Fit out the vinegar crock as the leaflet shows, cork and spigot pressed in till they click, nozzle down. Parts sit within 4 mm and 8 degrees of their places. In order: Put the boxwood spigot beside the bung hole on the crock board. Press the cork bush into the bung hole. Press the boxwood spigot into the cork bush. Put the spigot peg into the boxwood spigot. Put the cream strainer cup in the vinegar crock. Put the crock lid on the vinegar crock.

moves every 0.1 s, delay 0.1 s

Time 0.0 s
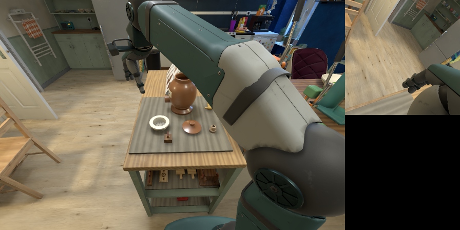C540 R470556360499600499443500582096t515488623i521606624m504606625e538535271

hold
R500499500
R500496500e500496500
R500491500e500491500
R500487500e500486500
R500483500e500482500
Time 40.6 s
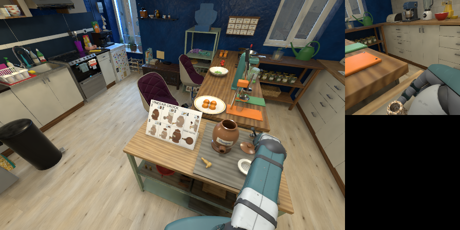C540 R662701427490567573599499514011t515529625i516566625m507544567e597610327

R464471465490490490500
R460475462489488488500
R457481461488487488500
R455486461487486488500
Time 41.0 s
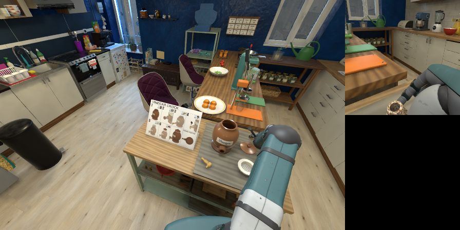C540 R651689415491576565596490526011t515529625i516566625m507544567e593586323

R452492463485484488500
R451498464484482487500
R450503465484481488500
R449507465484480488500
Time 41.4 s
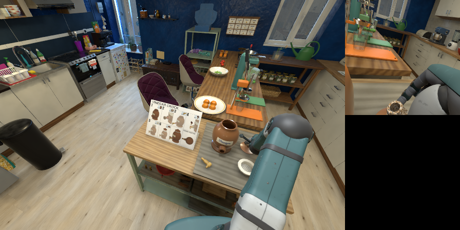C540 R631685396495589545583479551011t515529625i516566625m507544567e586570317

R448510467483479488500
R449513467483478488500
R449515468484477488500
R448517469484475488500
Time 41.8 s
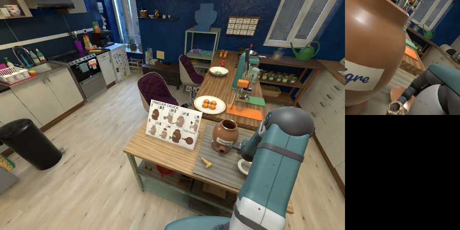C540 R611688381502597524561480576011t515529625i516566625m507544567e578562314

R449518470484474489500
R450519470485474489500
R455518473487476490500
R463515479490480492500
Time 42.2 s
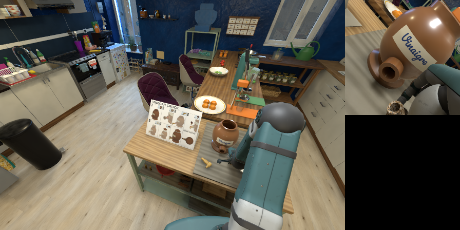C540 R594695368512599507533489594011t515529625i516566625m507544567e571560316

R476510487493486495500
R488505495
R496501499
hold
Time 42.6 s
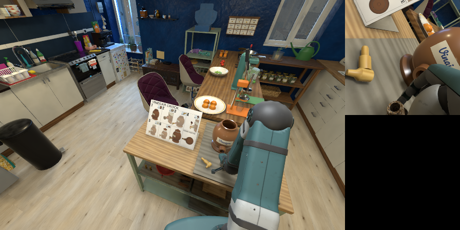C540 R582700360522598499507499600011t515529625i516566625m507544567e568561318

hold
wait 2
R500500501
hold
hold
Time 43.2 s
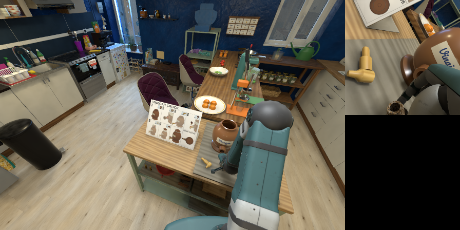C540 R582700360521598499507500600011t515529625i516566625m507544567e567561318

hold
R500512500500501501500
R499522500500502502500
R497520501501508507500
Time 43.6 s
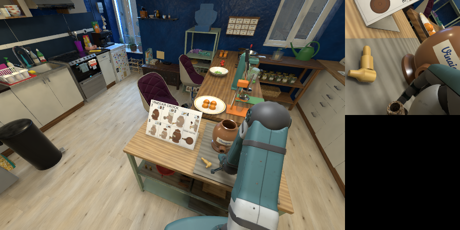C540 R582701361521598499508500600011t515529625i516566625m507544567e568562320

R495510503502515512500
R496504504503519515500
R498504505504520515500
R500504506505521514500
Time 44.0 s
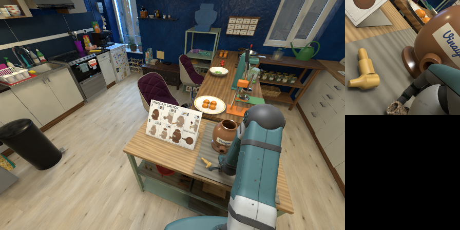C540 R580707362504600499529500596011t515529625i516566625m507544567e569567323

R501504506507521514500
R502504505508521513500
R502505504508520513500
R502505504508518512500
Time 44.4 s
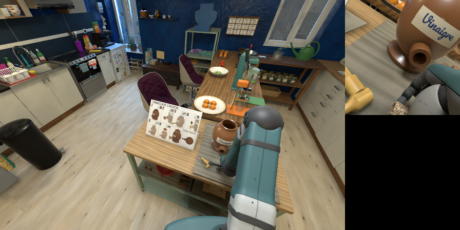C540 R579709365485598510556500583011t515529625i515566625m507544567e570570325

R502504504509516510500
R502503503508513508500
R502502501506510506500
hold
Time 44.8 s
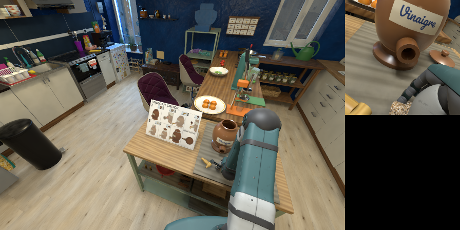C540 R579710367476594525572500569011t516529625i515566625m507544567e572574327

R501501500501502501500
hold
hold
Rt500504499i500496499m500500499
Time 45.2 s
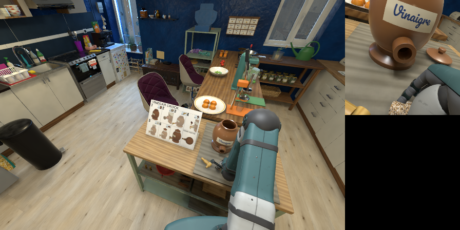C540 R580710367475593528574500567011t516529625i515566625m507544567e573575327

Rt500501500i500499500m500500499
Rt500499500i500501500m500500501
Rt500497500i500503500m500500501
Rt500495500i500505500
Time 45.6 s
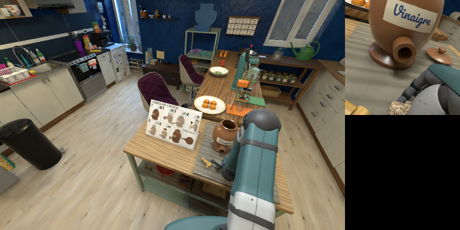C540 R580710367475593528574500567013t516528625i515567626m507544567e573575328

Rt499484500i500515500m500500502
Rt499487500i500512500m500500505
Ri500507500m500500506
Rt500497499
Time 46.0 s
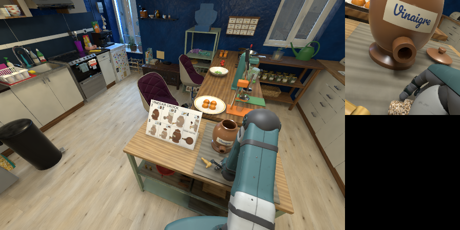C540 R580710367475593528574500567032t515515625i515580626m507543570e573575328

hold
hold
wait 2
Rm499500501
hold
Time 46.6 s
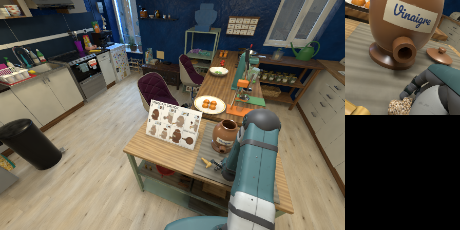C540 R580710367475593528574500567034t515513624i515580626m507544573e573575328

Rm500500501
hold
hold
hold
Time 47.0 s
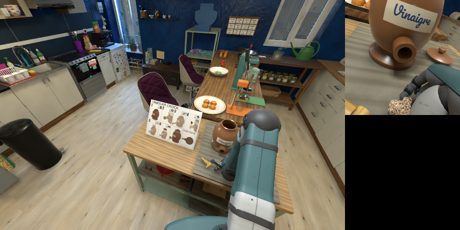C540 R580710367475593528574500567034t515513624i515580626m506544574e573575328

hold
R501498500
R503496499
R506496498499500499500
R508498498498500499500
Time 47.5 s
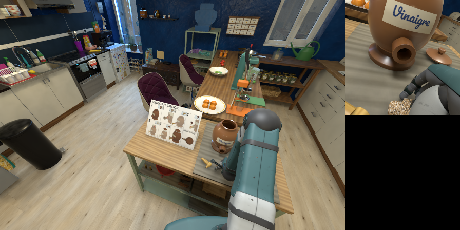C540 R580710367475593528574500567034t515513624i515580626m506544574e573574327

R509500498
R507502498499501500500
R504502499
hold
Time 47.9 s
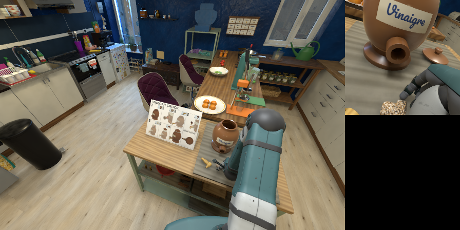C540 R583709366476594526575501566034t515513624i515580626m506544575e574573326

hold
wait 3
R500500499
hold
hold
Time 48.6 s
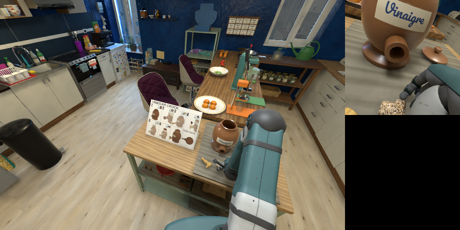C540 R584710366476594526575501566034t515513624i515580626m506544575e575573326

hold
R501499498499498498500
R501498497499497497500
R500498497499498498500
hold
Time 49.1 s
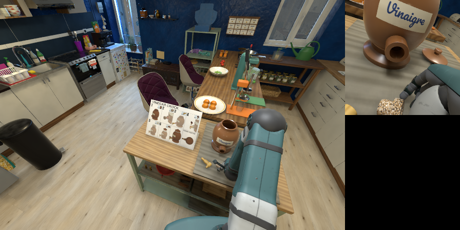C540 R584709365478594524573500568034t515513624i515580626m506544575e575573325

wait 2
Rt500505500i500495500
hold
Rt500505500i500495500
Rt500504500i500494500
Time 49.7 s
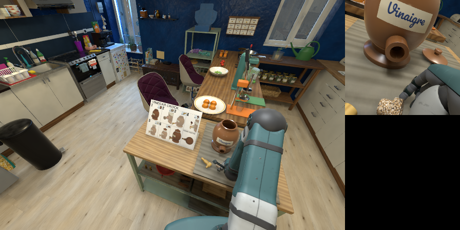C540 R584709365478595524573500568029t515516624i515576626m506544575e575573325

Rt500504500i500494500
Ri500494500
Rt500499500i500498499
Rt500504500i500495499m500500499
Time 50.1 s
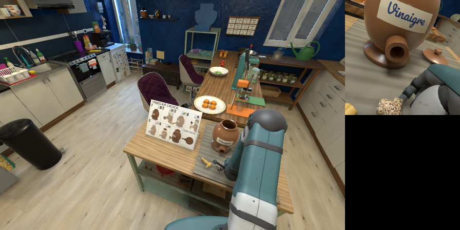C540 R584709365478595524573500568023t515519624i515572626m506544574e575573325

Rt500508499i501492498m500500497
Rt501512498i501490498
Rm500500497
Rt501512498i501490498m500500497
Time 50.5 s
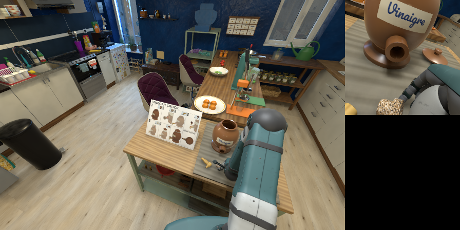C540 R584709365478595524573500568022t515520624i515569625m507544572e575573325

Rm500500497
Rm500500497
Ri501489498m500500497
R500495500
R500487500m500500497
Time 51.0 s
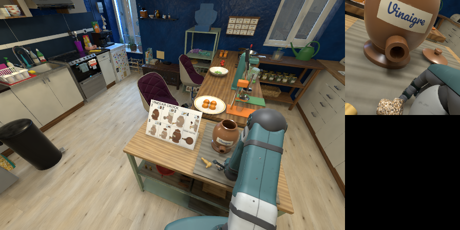C540 R584709365478595524573500568021t515520624i515570625m507544568e575573325

R500479500500502502500
R500475499501507505500m500500497
R500477499502513511500
R500484499503520516500
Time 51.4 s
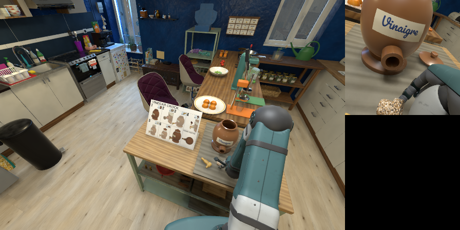C540 R584702365476594525576502565021t515520624i515569625m507544565e573566321

R499490498503524519500m500501499
R499495497503526520500
R498497498503526520500
R498499498503526519500
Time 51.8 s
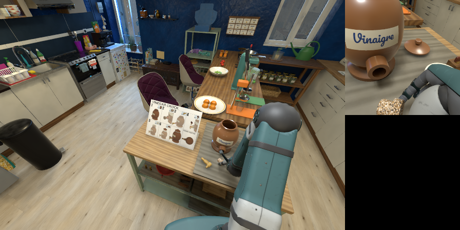C540 R583696364463584539590521539022t515520624i515569625m507545563e571561317

R498500498503526519500
R498501498503526518500
R498501499502526518500
R498501501502526518500
